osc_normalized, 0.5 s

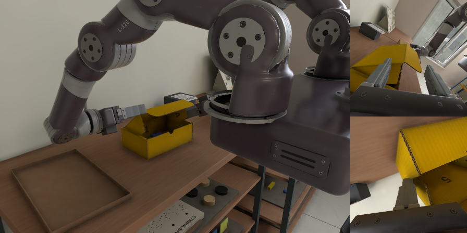R 510 -130 86, 81 40 -43, -33 92 23, 0. L 483 117 166, 0 -100 -4, -92 -1 40, 74. Base. Camera -161 549 428, 69 -64 -34, -68 -73 0

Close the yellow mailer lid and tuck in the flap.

[0.001, -0.002, -0.002, 0.000, 0.000, 0.000, 1.00, 0.196, -0.003, 0.185, 0.294, -0.194, -0.133, -1.00, 0.000, 0.000, 0.000]
